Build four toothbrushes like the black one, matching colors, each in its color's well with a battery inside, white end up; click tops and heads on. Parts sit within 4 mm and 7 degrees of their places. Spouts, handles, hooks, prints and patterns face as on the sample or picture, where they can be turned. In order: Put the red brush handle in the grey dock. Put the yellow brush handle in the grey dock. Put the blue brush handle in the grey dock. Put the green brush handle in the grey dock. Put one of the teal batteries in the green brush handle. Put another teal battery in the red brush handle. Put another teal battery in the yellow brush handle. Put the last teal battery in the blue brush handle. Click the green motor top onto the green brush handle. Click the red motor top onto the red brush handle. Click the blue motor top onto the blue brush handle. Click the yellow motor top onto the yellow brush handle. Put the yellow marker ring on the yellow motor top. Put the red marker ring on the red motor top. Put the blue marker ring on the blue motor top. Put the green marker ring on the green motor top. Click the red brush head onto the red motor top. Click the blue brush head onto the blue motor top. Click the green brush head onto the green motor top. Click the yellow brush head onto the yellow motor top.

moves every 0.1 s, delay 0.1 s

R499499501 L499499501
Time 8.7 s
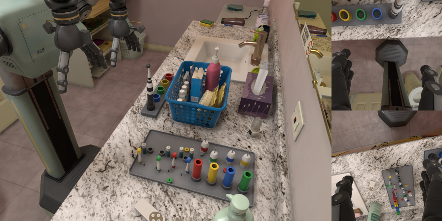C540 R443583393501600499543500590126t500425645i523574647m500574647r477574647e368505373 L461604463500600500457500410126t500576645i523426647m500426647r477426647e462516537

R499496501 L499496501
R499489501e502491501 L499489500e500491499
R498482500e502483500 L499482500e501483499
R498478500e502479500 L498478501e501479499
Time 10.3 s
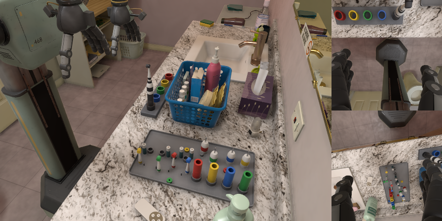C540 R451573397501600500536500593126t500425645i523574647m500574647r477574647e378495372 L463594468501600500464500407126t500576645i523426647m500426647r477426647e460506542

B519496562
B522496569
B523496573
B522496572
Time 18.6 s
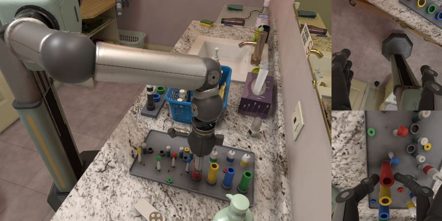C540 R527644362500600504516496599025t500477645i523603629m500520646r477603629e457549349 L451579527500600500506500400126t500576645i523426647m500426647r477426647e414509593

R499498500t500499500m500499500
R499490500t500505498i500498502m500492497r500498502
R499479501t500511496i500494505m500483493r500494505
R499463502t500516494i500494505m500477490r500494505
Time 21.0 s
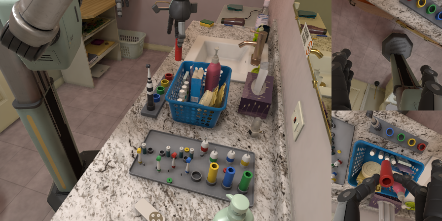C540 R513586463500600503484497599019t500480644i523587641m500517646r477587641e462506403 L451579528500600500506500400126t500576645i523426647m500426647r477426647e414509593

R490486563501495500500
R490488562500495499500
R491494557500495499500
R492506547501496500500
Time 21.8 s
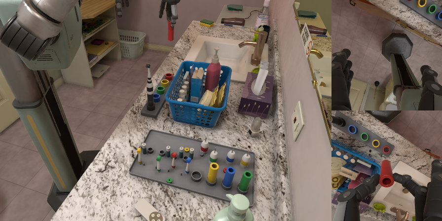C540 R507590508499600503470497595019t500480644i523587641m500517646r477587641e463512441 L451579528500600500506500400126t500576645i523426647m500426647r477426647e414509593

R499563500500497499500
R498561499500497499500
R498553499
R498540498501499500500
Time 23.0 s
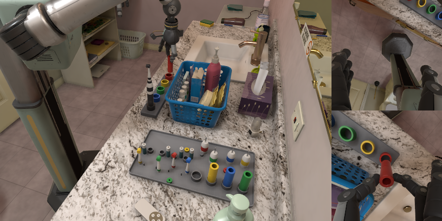C540 R506629509499600503465496593019t500480644i523587642m500517646r477587642e477533440 L451579528500600500506500400126t500576645i523426647m500426647r477426647e414509593

R494507497e501503502
R497507498
R499507499
R499506499
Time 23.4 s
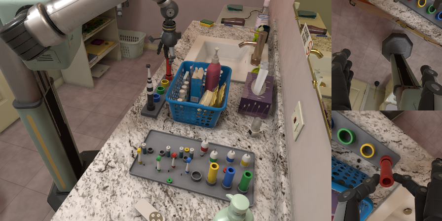C540 R505633508500600502464498593019t500480644i523587641m500517646r477587642e477533440 L451579528500600500506500400126t500576645i523426647m500426647r477426647e414509593

R499507499
R499510499
R499511499
R499511498
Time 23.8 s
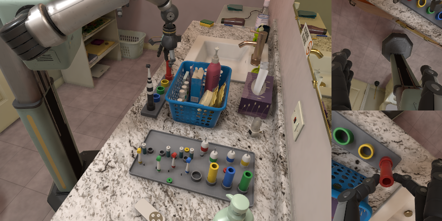C540 R505637508499600502464497593019t500480644i523587641m500517646r477587642e477535441 L451579528500600500506500400126t500576645i523426647m500426647r477426647e414509593

R499506498
R499501499
hold
hold
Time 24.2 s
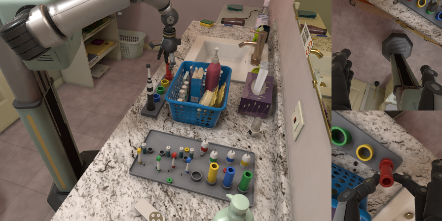C540 R505640508499600503464497593019t500480644i523587642m500517646r477587642e478537441 L451579528500600500506500400126t500576645i523426647m500426647r477426647e414509593

hold
hold
R499500497
hold
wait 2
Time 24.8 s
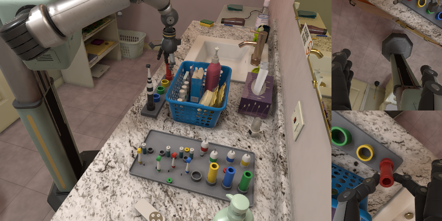C540 R505640508499600503464497593019t500480644i523587642m500517645r477587642e478537440 L451579528500600500506500400126t500576645i523426647m500426647r477426647e414509593

R499500498t500508497m500489496
R499500497t500499500m500499500
Rm500501500
Rt500499500
Rt500499500
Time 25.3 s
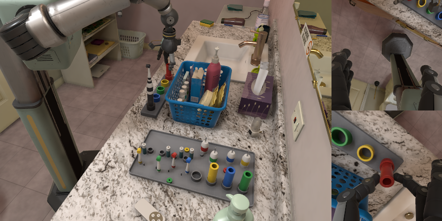C540 R505640507499600503464497593022t500479644i523587641m500519646r477587642e478537440 L451579528500600500506500400126t500576645i523426647m500426647r477426647e414509593

Rt500498500m500500499
Rt500494500i500501499m500504500r500501499
Rt500493500i500508494m500507500r500508494
R499498499t500495501i500509494m500507501r500509494
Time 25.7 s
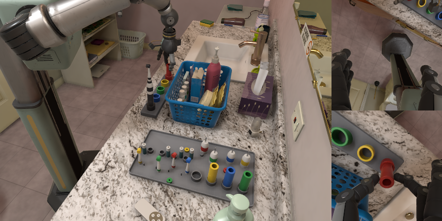C540 R505640507499600503464497593028t500476644i523587641m500521646r477587641e478537440 L451579528500600500506500400126t500576645i523426647m500426647r477426647e414509593

R499496499i500511492m500504501r500511492
R499490499i500509493r500509493
R499481499
R499465498
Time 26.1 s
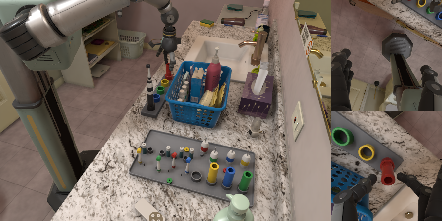C540 R505637507500600503464497593037t500472645i523599633m500527647r477599633e478536440 L451579528500600500506500400126t500576645i523426647m500426647r477426647e414509593

R500453495i500503497r500503497e489473496
R502451486e489470488
R504458475e492474479
R507470460i500503497r500503497
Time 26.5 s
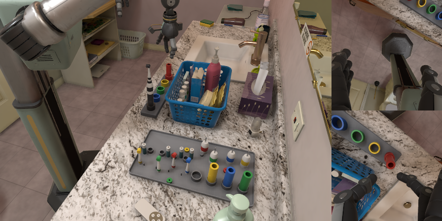C540 R506619503500600503464498593037t500472645i523600631m500527647r477600631e474526436 L451579528500600500506500400126t500576645i523426647m500426647r477426647e414509593

R511481448
R513491439
R513497436
R513498435e496495453
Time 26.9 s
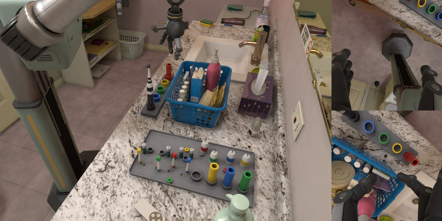C540 R511612481500600503464497593037t500472645i523600632m500527647r477600632e474519418 L451579527500600500506500400126t500576645i523426647m500426647r477426647e414509593

R513498435e492495456
R513498435500500501500e491498458
R513498434e490500460
R514498434e490501462
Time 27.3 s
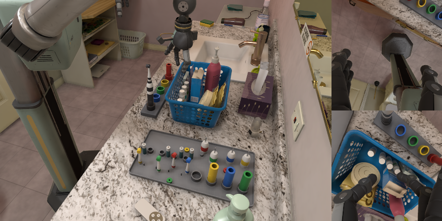C540 R517611453499600503464497593037t500472645i523600632m500527647r477600632e471517397 L451579528500600500506500400126t500576645i523426647m500426647r477426647e413509594

R514498436e492508463
R514499436
R513499436
R513498436500500500500
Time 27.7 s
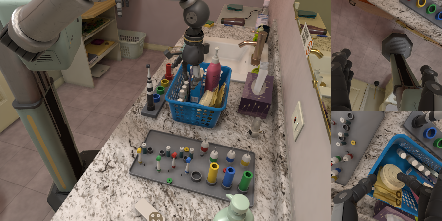C540 R524611424499600503464497593037t500472645i523600632m500527647r477600632e466520380 L451579527500600500506500400126t500576645i523426647m500426647r477426647e413509594

R514498435
R514498436
R514497436
R514498436
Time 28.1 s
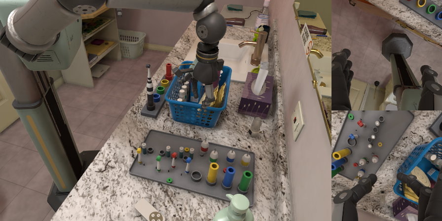C540 R531610396499600504464496593037t500472645i523600632m500527647r477600632e461522369 L451579527500600500506500400126t500576645i523426647m500426647r477426647e413509594

R514499437
R513503440
R511509446
R508522458
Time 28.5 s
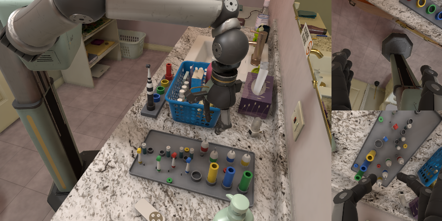C540 R537611369499600504464496593037t500472645i523600632m500527647r477600632e462526367 L451579527500600500506500400126t500576645i523426647m500426647r477426647e413509594

R506534470e512530494
R503544483e510535491
R501547494e507535490
R499538499e505528493
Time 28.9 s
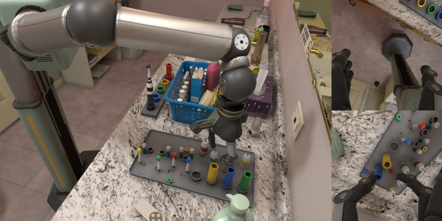C540 R539627358498600503464496593037t500472645i523600632m500527647r477600632e466537364 L451579527500600500506500400126t500576645i523426647m500426647r477426647e414509594

R498525501e503518496
R498511501e502510499
hold
hold
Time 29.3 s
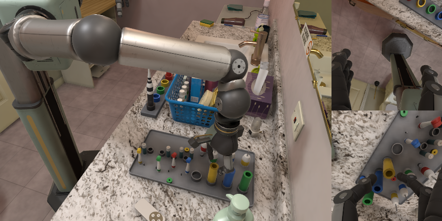C540 R539637358499600503464497593037t500472645i523600632m500527647r477600632e467546361 L451579527500600500506500400126t500576645i523426647m500426647r477426647e413509594

hold
R499499501
hold
R499499502
R499498503
hold
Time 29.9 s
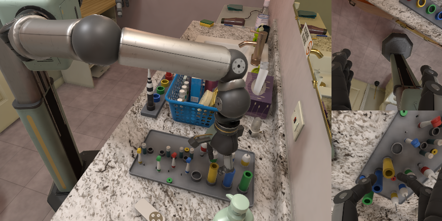C540 R540637358499600503464497593037t500472645i523600632m500527647r477600632e467546361 L451579527500600500506500400126t500576645i523426647m500426647r477426647e413509593

hold
hold
R498506502
R497513503
R497516503
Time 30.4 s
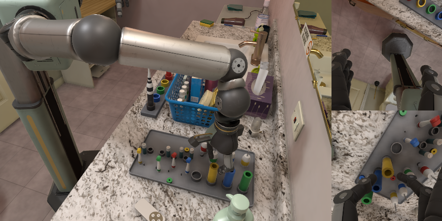C540 R540637359499600503464497593037t500472645i523600632m500527647r477600632e467546361 L451579527500600500506500400126t500576645i523426647m500426647r477426647e413509593

R498513501t500502500i500503497m500498500r500503497
R499508500t500506500m500495500
Rm500495500
Rt500506500i500503497m500495500r500503497
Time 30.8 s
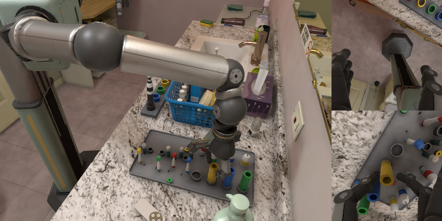C540 R539643359499600503464497593034t500474645i523600632m500525647r477600632e468549361 L451579527500600500506500400126t500576645i523426647m500426647r477426647e413509593

R498499501t500506500m500495500
Rt500506500m500495500
Rt500503500m500495500
Rt500505498i500503498m500491497r500503498
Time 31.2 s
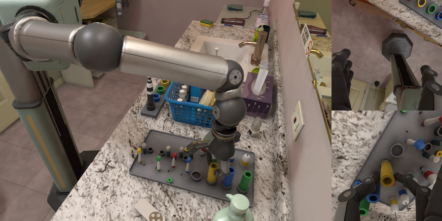C540 R539644359499600503464497593023t500480645i523599632m500520647r477599632e468549361 L451579527500600500506500400126t500576645i523426647m500426647r477426647e413509593

R499497501t500511495i500499500m500482493r500499500
R499490501t500516493i500496503m500476489r500496503
R499479501i500494505r500494505
R499463501500497500500t500516494i500494505m500476490r500494505
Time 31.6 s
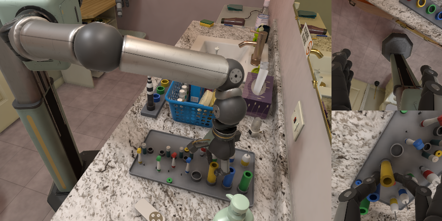C540 R539642359499600503464497593019t500481645i523598633m500519646r477598633e467549361 L451579527500600500506500400126t500576645i523426647m500426647r477426647e413509593

R498449501500494500500i500493505r500493505
R497441505500492500500i500494504r500494504
R494440511500490500500i500494504r500494504
R489450524500488500500i500494504r500494504
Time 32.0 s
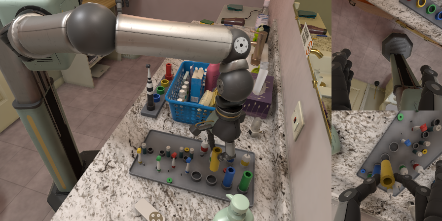C540 R539623360499600503457497590019t500482645i523591639m500518646r477590639e466539362 L451579527500600500506500400126t500576645i523426647m500426647r477426647e413509593

R484461535500487500500e488473503
R479473547500486500500e485472502
R474483556500485500500e487477502
R472488561500483500500e490481505
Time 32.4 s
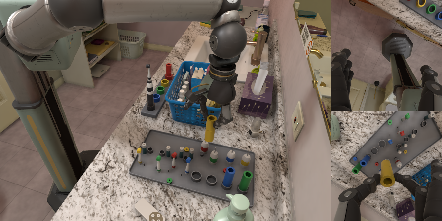C540 R533605374499600503440497580019t500482645i523585642m500518646r477585642e460527363 L451579527500600500506500400126t500576645i523426647m500426647r477426647e414509593

R472489562500482500500i500501499r500501499e493480510
R473489562500481501500e497482514
R473488563501480501500i500500499r500500499e501485516
R473489562501480500500i500498501m500476489r500498501e503487518
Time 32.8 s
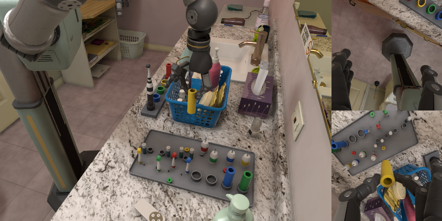C540 R521600400499600501421498562019t500482645i523585642m500518646r477585642e456518366 L451579527500600500506500400126t500576645i523426647m500426647r477426647e414509593

R473489561501480500500i500496502r500496502
R474488561500479500500i500495502r500495502
R476488562500479500500
R478489563501479501500i500497501r500497501
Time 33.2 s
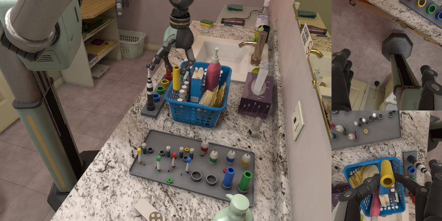C540 R510596427499600500406499535019t500482645i523581644m500518646r477581644e457512375 L451579527500600500506500400126t500576645i523426647m500426647r477426647e414509593

R481489564501479501500e509487542
R485489563501480501500e507487547
R487488565501481500500e506489552
R491489565501481500500
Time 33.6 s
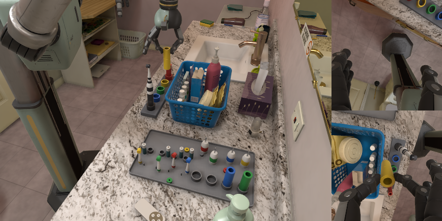C540 R502591454497600500400497504019t500482645i523579644m500518646r477579644e461507393 L451579527500600500506500400126t500576645i523426647m500426647r477426647e414509593

R496491563500482500500
R498500558500484500500
R499511549501486500500
R499526534501487500500
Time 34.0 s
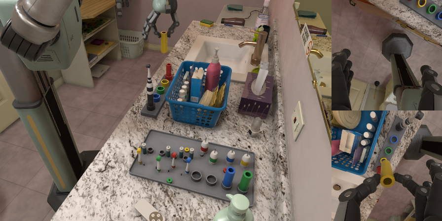C540 R500589482497600498403497478019t500482645i523579645m500518646r477579645e462505417 L451579528500600500506500400126t500576645i523426647m500426647r477426647e414509593

R500539520501489500500
R499553508501488500500
R499561501501488500500
R499562499501489500500
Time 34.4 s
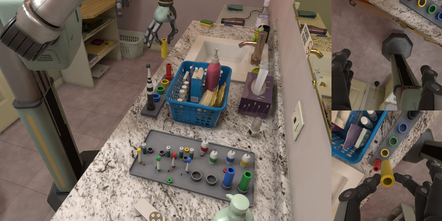C540 R500605493497600498408496460019t500482645i523579645m500518646r477579645e468513427 L451579528500600500506500400126t500576645i523426647m500426647r477426647e414509593

R498555499501492500500
R498540499500495500500
R498525499
R499511498
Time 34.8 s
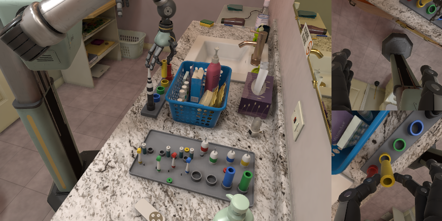C540 R500629494496600498414496449019t500482645i523579645m500518646r477579645e476525430 L451579528500600500506500400126t500576645i523426647m500426647r477426647e413509593

hold
hold
R499499499
hold
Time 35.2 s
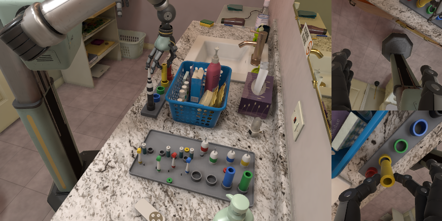C540 R500632493496600498414496448019t500482645i523579645m500518646r477579645e477527430 L451579528500600500506500400126t500576645i523426647m500426647r477426647e414509593

hold
R499499498
R499499497
hold
hold
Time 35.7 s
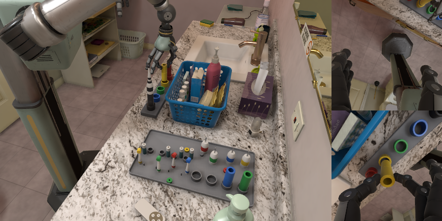C540 R500632493496600498414496449019t500482645i523579645m500518646r477579645e477527430 L451579528500600500506500400126t500576645i523426647m500426647r477426647e414509593

hold
R500500499
R501501499
R501502498
R500503498
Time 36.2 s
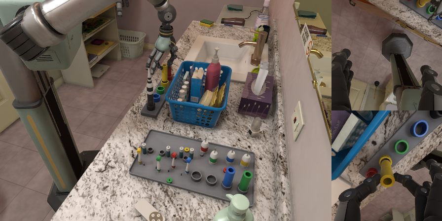C540 R500633493496600498414496449019t500482645i523579645m500518646r477579645e477527430 L451579528500600500506500400126t500576645i523426647m500426647r477426647e414509593

R499503499
R499504499
R499507499
R499510499
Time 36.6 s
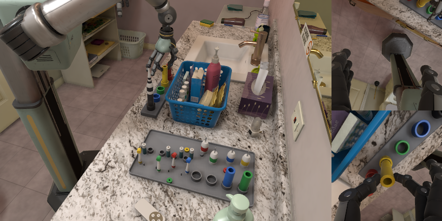C540 R500635493496600498414496449019t500482645i523579645m500518646r477579645e477528430 L451579528500600500506500400126t500576645i523426647m500426647r477426647e414509593

R499512499500500499500
R499511499
R498507499
R499501499500500500500
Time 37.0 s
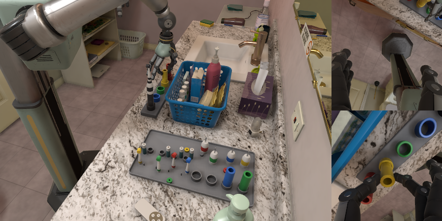C540 R500640493497600498414496449019t500482645i523579645m500518646r477579645e479531431 L451579528500600500506500400126t500576645i523426647m500426647r477426647e414509593

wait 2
R499500499t500512496m500481493
Rt500504499m500493498
Rt500499500m500501500
hold
Rt500499500
Rt500499500m500500499
Rt500497500m500502500
Rt500492500i500508496m500507500r500508496
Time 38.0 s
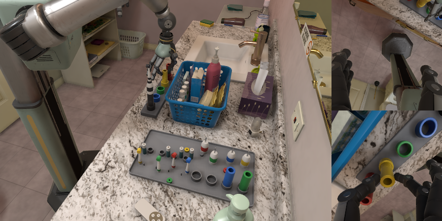C540 R500640493497600498414496449024t500479645i523579645m500521646r477579645e479532431 L451579528500600500506500400126t500576645i523426647m500426647r477426647e414509593

R499498498t500492500i500516491r500516491
R499496499t500495500i500516490m500504500r500516490
R499490499i500514490r500514490
R499481499i500510493r500510493
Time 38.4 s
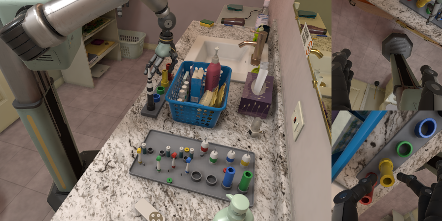C540 R500639493497600498414496449037t500472645i523593636m500527646r477593636e479532431 L451579528500600500506500400126t500576645i523426647m500426647r477426647e414509593

R499466499500499500500
R500454498500498499500i500504497r500504497
R502447494499497499500e483469496
R506448489499496500500e481469494
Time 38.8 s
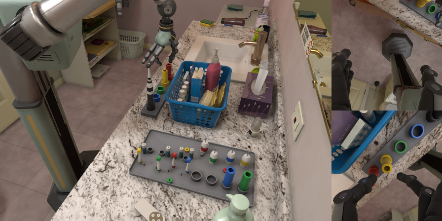C540 R501623493498600498415497447037t500472645i523602630m500527646r477602630e475524429 L451579528500600500506500400126t500576645i523426647m500426647r477426647e414509593

R513458480500496500500
R520472470500497499500
R529486459499496499500
R534497451499495499500
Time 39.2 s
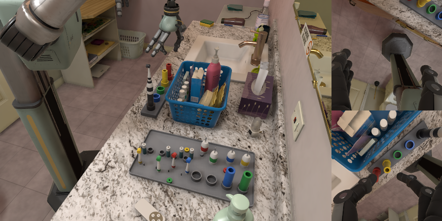C540 R508608483499600497419498442037t500472645i523603629m500527646r477603629e469513423 L451579528500600500506500400126t500576645i523426647m500426647r477426647e414509593

R534502446499494499500
R531503443499494498500e505505471
R527503442499494498500e508512465
R524504440499494498500e506512465
